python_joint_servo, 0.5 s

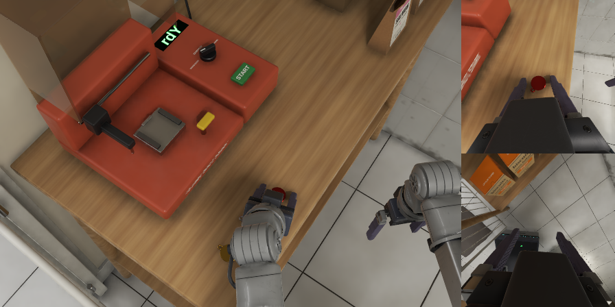R joints 2 95 95 0 -90 -2, 640 -194 828, 0 0 -100, 0 -100 0, 80. L joints -7 62 77 19 -50 -28, 731 28 895, 61 -32 -72, -46 -89 0, 50. Torso joints 577. Camera 372 171 1779, 46 -7 -88, -17 -99 -1
right.servo_j([0.040, 0.095, 0.095, -0.001, -1.571, -0.041])
right.gripper.move(0.080)
left.servo_j([-0.120, 0.062, 0.077, 0.329, -0.867, -0.482])
left.gripper.move(0.050)
torso.move(0.577)

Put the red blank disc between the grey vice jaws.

left.gripper.move(0.020)
